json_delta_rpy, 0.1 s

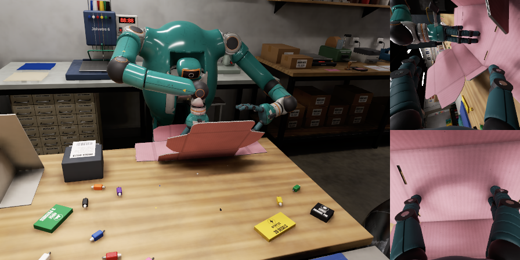R 421 -25 16, 1 0 -100, 5 100 0, 126, tips 0 -75 145, 12 74 147, -12 74 147. L 443 162 114, 19 -95 -26, 4 27 -96, 126, tips 0 75 146, 12 -74 147, -12 -74 147. Base. Camera 1390 -321 564, -87 26 -43, 26 96 5

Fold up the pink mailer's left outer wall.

{"right": {"grip": 0.93}, "left": {"position": {"x": -19.4, "y": 13.6, "z": -1.4}, "rotation": {"roll": -0.9, "pitch": 1.0, "yaw": 0.6}}}
